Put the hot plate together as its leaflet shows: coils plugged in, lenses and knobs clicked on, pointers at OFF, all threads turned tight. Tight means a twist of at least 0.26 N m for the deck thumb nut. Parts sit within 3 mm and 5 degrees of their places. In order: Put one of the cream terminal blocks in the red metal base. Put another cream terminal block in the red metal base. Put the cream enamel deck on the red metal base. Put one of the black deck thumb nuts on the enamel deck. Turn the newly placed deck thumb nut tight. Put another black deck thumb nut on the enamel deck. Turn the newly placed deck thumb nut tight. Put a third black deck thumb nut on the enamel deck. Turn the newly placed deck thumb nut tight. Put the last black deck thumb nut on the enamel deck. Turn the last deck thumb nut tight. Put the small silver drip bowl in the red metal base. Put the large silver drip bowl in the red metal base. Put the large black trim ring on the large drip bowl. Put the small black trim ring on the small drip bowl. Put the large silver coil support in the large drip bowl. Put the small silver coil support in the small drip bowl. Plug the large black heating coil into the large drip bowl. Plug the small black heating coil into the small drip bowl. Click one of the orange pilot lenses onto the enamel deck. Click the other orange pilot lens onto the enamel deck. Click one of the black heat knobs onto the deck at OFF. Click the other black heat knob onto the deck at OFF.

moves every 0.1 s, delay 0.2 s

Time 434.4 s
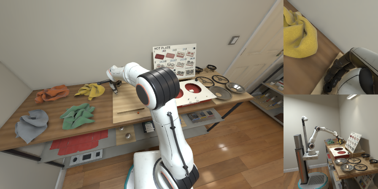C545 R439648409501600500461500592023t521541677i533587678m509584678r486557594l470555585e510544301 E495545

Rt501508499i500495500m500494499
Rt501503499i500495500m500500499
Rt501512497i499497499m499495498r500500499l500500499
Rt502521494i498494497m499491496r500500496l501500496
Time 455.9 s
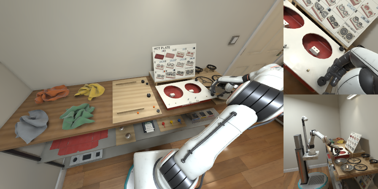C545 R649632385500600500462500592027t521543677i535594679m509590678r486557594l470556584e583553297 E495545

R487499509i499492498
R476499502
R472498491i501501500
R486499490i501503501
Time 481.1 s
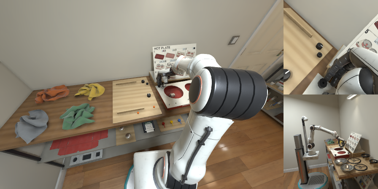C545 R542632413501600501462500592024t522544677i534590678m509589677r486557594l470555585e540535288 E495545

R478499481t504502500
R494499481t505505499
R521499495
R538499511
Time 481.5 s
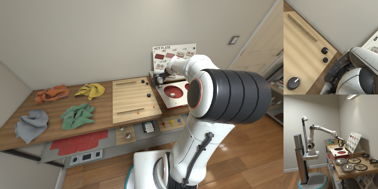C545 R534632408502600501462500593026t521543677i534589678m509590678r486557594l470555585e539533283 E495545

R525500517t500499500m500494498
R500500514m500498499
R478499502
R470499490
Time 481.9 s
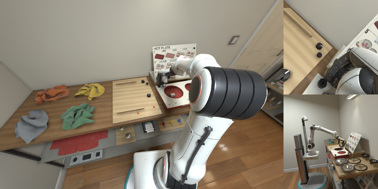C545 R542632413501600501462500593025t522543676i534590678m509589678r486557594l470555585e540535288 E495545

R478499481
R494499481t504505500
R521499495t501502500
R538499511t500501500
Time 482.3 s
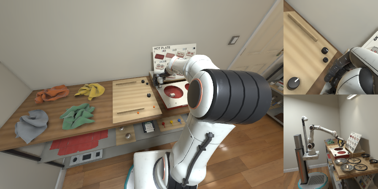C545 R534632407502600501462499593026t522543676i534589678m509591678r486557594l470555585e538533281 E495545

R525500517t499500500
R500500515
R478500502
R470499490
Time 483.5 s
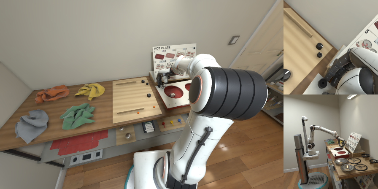C545 R543632412501600501462500592025t521544676i534590678m509589678r486557594l470555585e540534286 E495545

R479499481t504502500
R495499481t505506500
R521499495t502502500
R537499511t500501500
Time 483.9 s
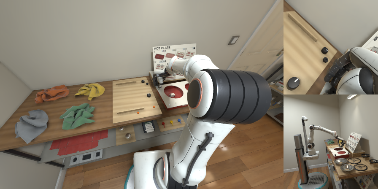C545 R534632407502600501462499593026t521543677i534589678m509592678r486557594l470555585e538533281 E495545

R524500517t499500500m499494499
R501500514m500498500
R478500502
R470499491
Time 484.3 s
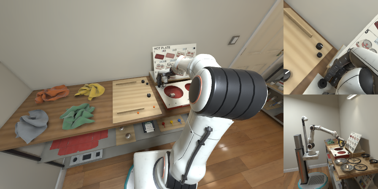C545 R542632413501600501462500593024t521544677i534590678m509589678r486557594l470555585e540535288 E495545

R478499491t504501500
R491499497t506505499
Rt503504499
Rt500501500
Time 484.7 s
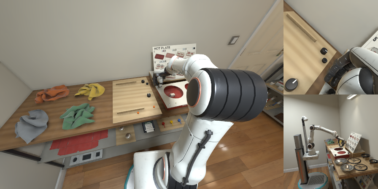C545 R534632411502600501462500593026t521542677i534589678m509589678r486557594l470555585e539534285 E495545

hold
hold
hold
R500499498
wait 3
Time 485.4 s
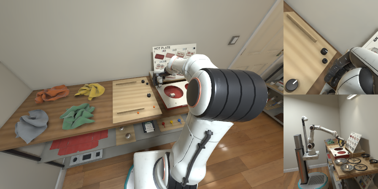C545 R534632411501600501462500593025t522543677i534589678m509589678r486557594l470555585e538534284 E495545

R501499490
R505499484
R522498495
R536499511
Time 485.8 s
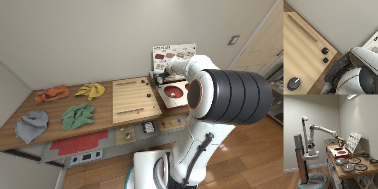C545 R534632407501600501462499593026t522543677i534589678m509592679r486557594l470555585e538533281 E495545

R525501517m499494498
R501501514
R478500502
R470499490
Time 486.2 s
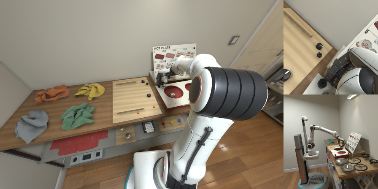C545 R542632413500600501462500592025t522543677i534590678m509590678r486557594l470555585e540534287 E495545

R479499482
R494499482t504504499
R520499495t501501500
R537499510
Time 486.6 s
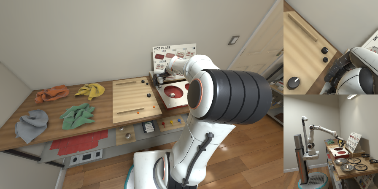C545 R534632407502600501462499593026t521543677i534589678m509591678r486557594l470555585e538533281 E495545

R525500517
R501500515
R478500502
R470499490
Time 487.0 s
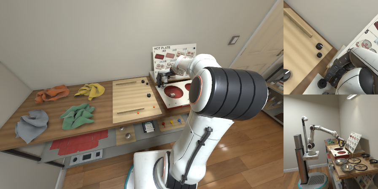C545 R543632412501600501462500592025t522543677i534590678m509590678r486557594l470555585e540534286 E495545

R478499481
R494499481t503505499
R521499496t501502499
R538500511
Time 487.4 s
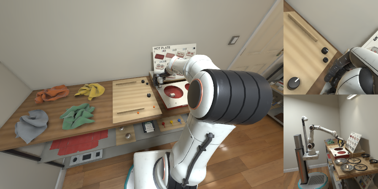C545 R534632407502600501462499593026t521543677i534589678m509592679r486557594l470555585e538533281 E495545

R526501517t500499500
R500500514
R478499502
R470499490
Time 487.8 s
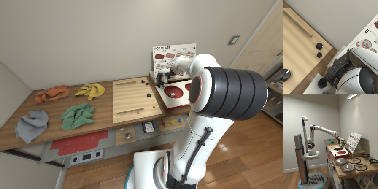C545 R542632413501600501462500593025t522543676i534590678m509590678r486557594l470555585e540534287 E495545

R478499481
R495499482t503505500
R521499495t501502500
R538499511
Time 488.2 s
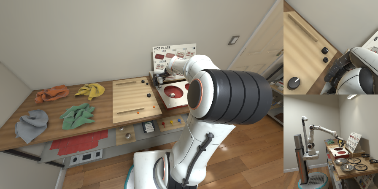C545 R534632407502600501462499593026t521543677i534589678m509592678r486557594l470555585e538533281 E495545

R525500517t500499500
R500500514
R478500502
R471499490
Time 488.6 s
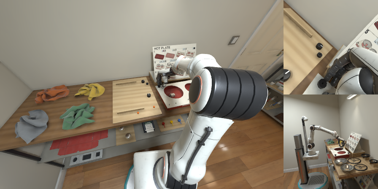C545 R542632413501600501462500592025t522543677i534590678m509590678r486557594l470555585e540534287 E495545

R479499481t503503500
R496499482t503505499
R521499496
R538499511
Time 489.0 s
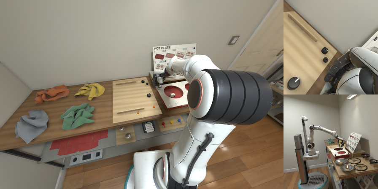C545 R534632407502600501462499593026t521543677i534589678m509592678r486557594l470555585e538533281 E495545

R525500516t500499500
R500500514
R478500502
R471499490
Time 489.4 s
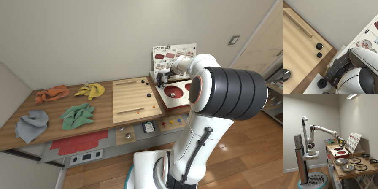C545 R543632412501600501462500592025t522544676i534590678m509590678r486557594l470555585e540534286 E495545

R479499481
R495499481t504505500
R521499496t501502500
R538499511
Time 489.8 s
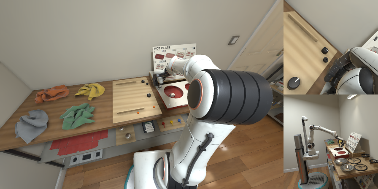C545 R534632408502600501462500593026t521542677i534589678m509590678r486557594l470555585e539533283 E495545

R525501517t499500500
R501500514
R478499502
R470499490
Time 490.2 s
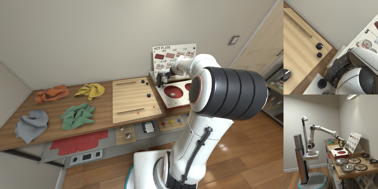C545 R543632412501600501462500592025t521544677i534590678m509590678r486557594l470555585e540534286 E495545

R479499481
R496499482t505505499
R521499495t501501500
R537500511
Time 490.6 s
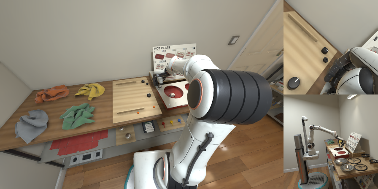C545 R534632407502600501462499593026t521543677i534589678m509592679r486557594l470555585e538533281 E495545

R525500517
R501500514
R479499502
R471499490
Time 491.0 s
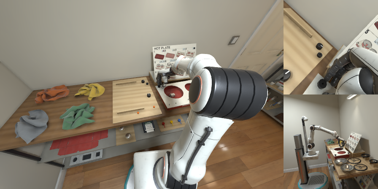C545 R542632412501600501462500592025t521543677i534590678m509590678r486557594l470555585e540534286 E495545

R479499481
R495499481t504505499
R521499496t501502499
R538500510
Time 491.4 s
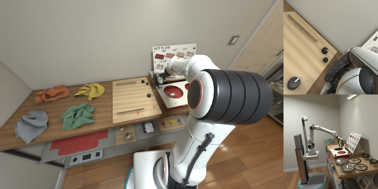C545 R534632407502600501462499593026t521543677i534589678m509592679r486557594l470555585e538533281 E495545

R532501510t500499500
hold
Ri499494498
R501499498i499494498
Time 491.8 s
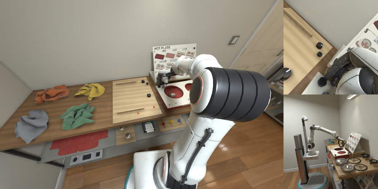C545 R544632410501600501462499592027t522543676i534593679m509590678r486557594l470555585e541534285 E495545

R500499500
R495499505i499493499
R487499509i499493499
R477498502
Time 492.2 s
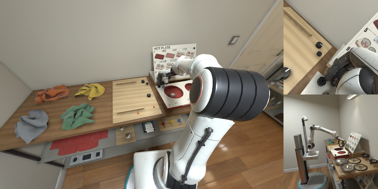C545 R544632412501600501462500593025t521543676i534589678m509589678r486557594l470555585e541534286 E495545

R472499491i500501500
R487500489t504502500i501503501
R507500494t504504500i501499501m500497500
R512500498i500496500m500495500
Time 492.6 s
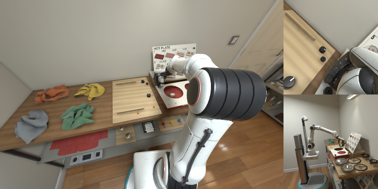C545 R536632411502600501462500592026t521541677i533587678m509589678r486557594l470555585e539534285 E495545

R506500499i500494500m500495500
Ri500497500m500495500
Rt500502500i500499500m500499500
Rt501511497i499495498m500496498r500500499l500500499
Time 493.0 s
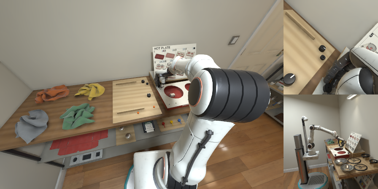C545 R538632410501600501462499593020t521543677i534584679m509584678r486557594l470555585e539534284 E495545

Rt502524493i498489496m499490495r500500496l501501497
Rt504536486i496482493m499484492l501501496
Rt503529489i497485494m499486493r500500496l501501496
Rt503527490m499487494r500500496l501501496
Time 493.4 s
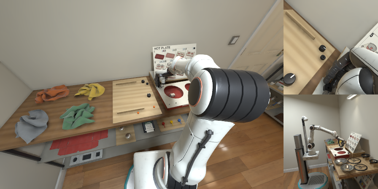C545 R538632410501600501462500593014t521548676i534583678m509583677r486557591l470556582e539534285 E495545

R501499499500502500500t504530488i497484494m499485493r500501496
R501499499500510500500t504534486i496482493m500484492r500501496l500501497
R500499499500518500500t504535485m500483491r500501496l500501497
R500499499500521500500t504530488i496484494m499485493r500501496l500501497
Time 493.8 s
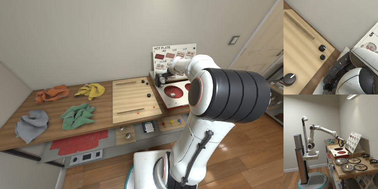C545 R538632410501600501468500595012t521549676i534582678m508583677r486558586l470557577e539533283 E495545

R500499499500520499500t504528490i496485495m499486494r500501496l500501497
R500499499500520499500t505533487i496483493m499484492l500501497
R501499500500520499500t505535485i496481492m499482491r499502498
R501499500500519499500
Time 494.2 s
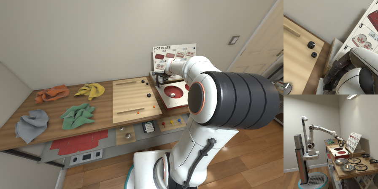C545 R538632410501600501498499600013t520549676i534583678m509583677r486558581l469559573e537532280 E495545

R501499500500520499500t505528490i497485495m500486494r499502498l500501499
R501499500500521500500t506528490r500502498
R501499500500523500500t507531488i496485494m500485493
R501499500500524499500t508531488m499484492r500501500
